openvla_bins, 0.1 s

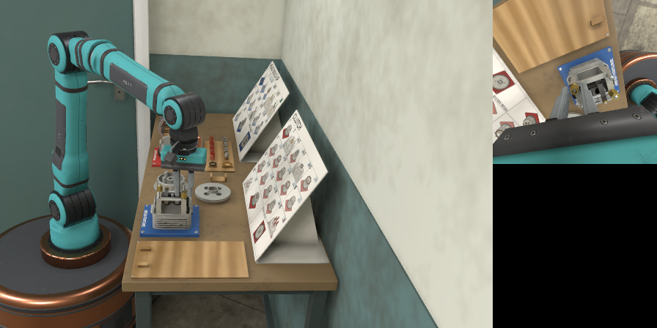R -165 72 1336, -6 90 44, -100 -8 2, 22. Camera 776, 7 -90 -44

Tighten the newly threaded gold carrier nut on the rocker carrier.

128 128 128 127 128 128 51
